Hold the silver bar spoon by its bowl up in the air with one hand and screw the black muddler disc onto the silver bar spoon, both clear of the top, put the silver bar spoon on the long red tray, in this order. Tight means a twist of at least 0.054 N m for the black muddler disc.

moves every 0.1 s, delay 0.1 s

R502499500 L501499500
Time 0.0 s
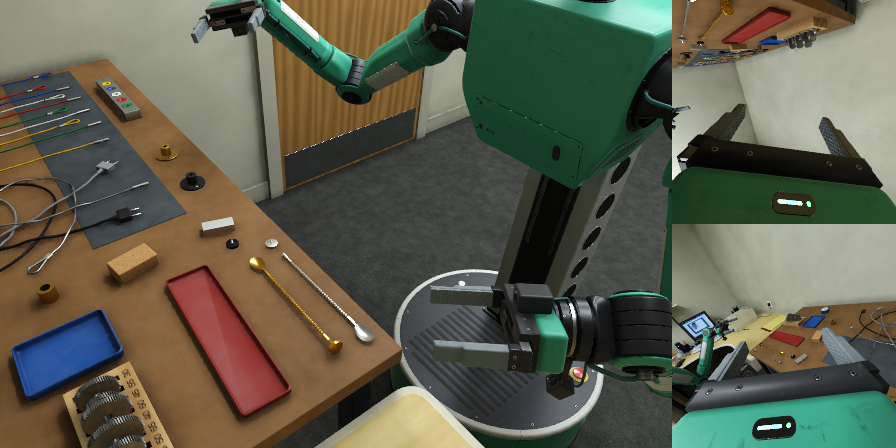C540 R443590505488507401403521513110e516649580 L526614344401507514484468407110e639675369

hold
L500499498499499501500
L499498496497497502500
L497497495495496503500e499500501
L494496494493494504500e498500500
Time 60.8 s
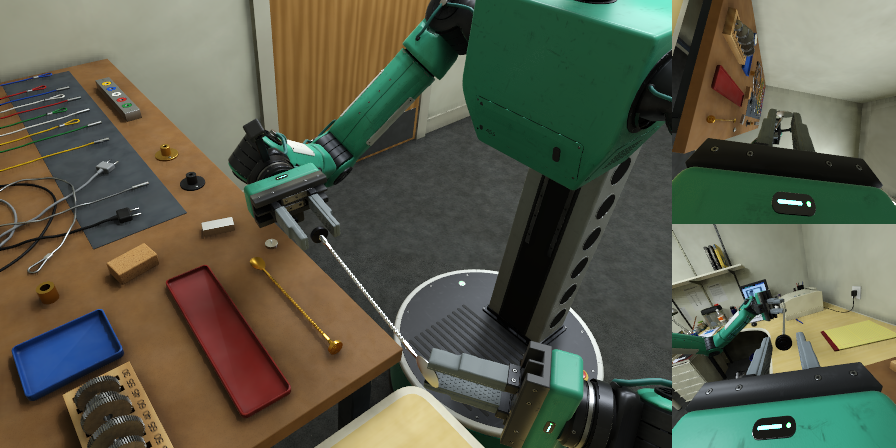C540 R493611376547501412412507453036e496659498 L522610325406499535500400499022e649652341

R501499501473500549500
R500498501473500549500
R500499501472500549500e505503494
R500499501472499549500
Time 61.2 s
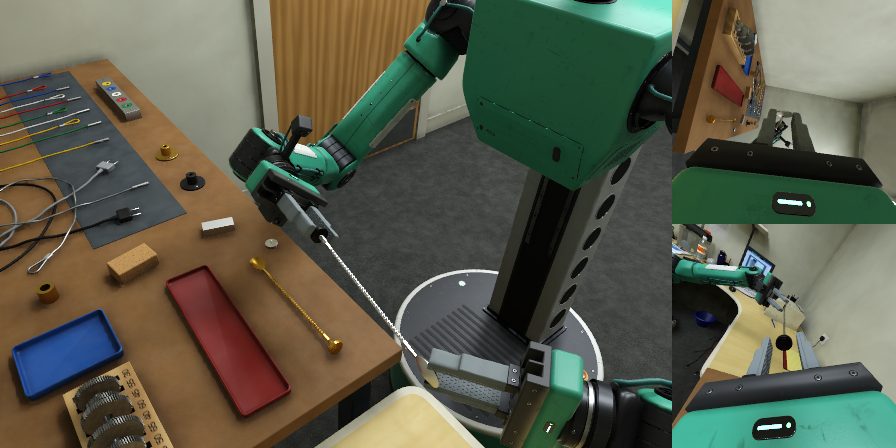C540 R493611376547501412443424469036e498660497 L522610325406499535500400499022e649652341

R501499501474500547485
R500498502482500533500
R500499502491500516500
R500499502498500503500
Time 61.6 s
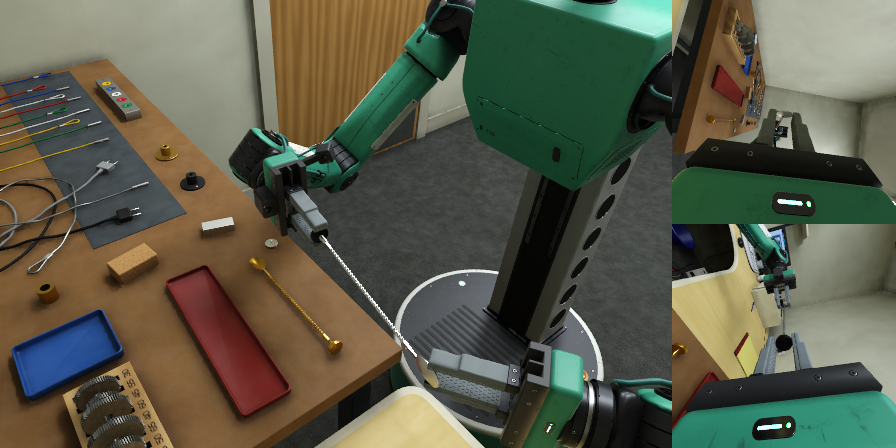C540 R493611376547500412498400499023e499661495 L522610325406499535500400499022e649652341

R500499502504500492500
R500499501514500475500e500500499
R500499501523500459500
R501499502527500452500
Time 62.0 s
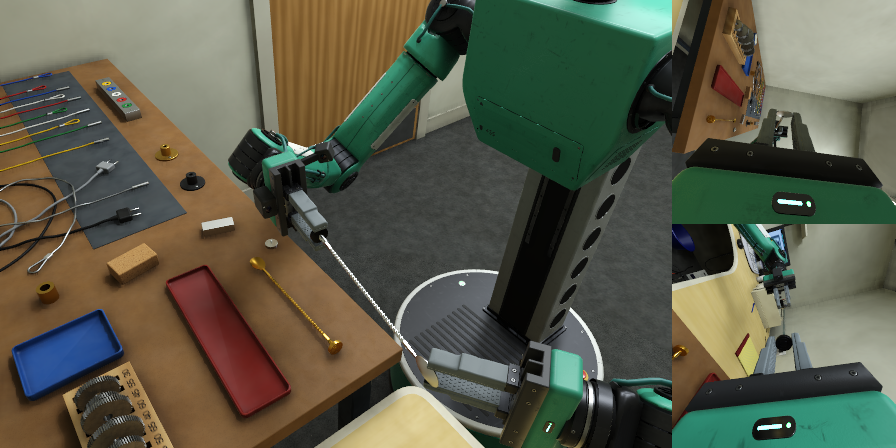C540 R493611376547500412496400498023e499661495 L522610325406499535500400499022e649652341

R500499502527500451500
R500499502527500452500e498498501
R500499502527500452500
R501499502527500451500
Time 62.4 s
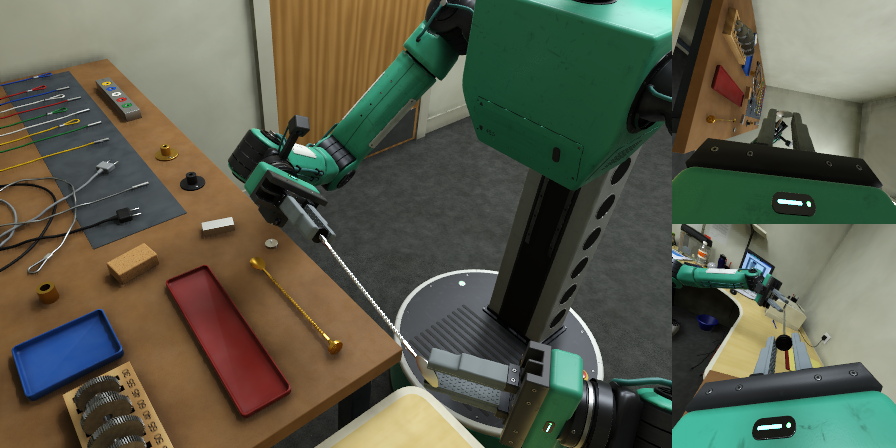C540 R493611376547500412434434464023e498660496 L522610325406499535500400499022e649652341

R500499502528500451500
R500499502528500451500e496496502
R500499502527500451500
R500500501527500451500
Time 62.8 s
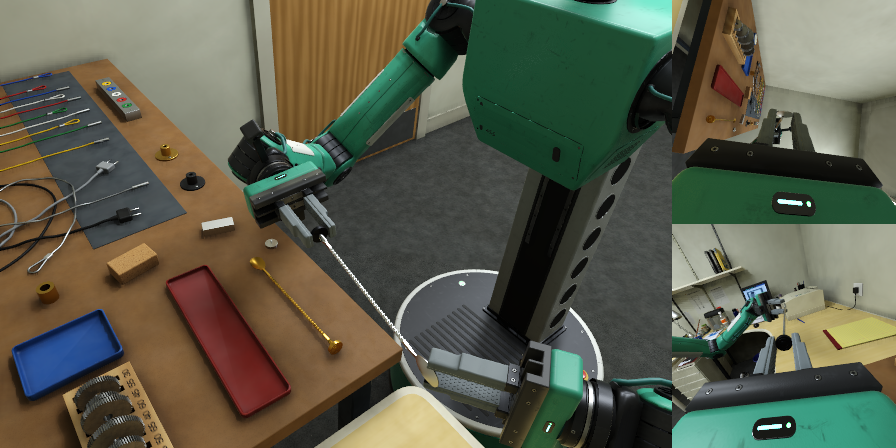C540 R493611376547500412414522454023e496659498 L522610325406499535500400499022e649652341

R500499502528500451500
R500499502528500451500e494496504
R500499502528500451500
R500499502528500451500
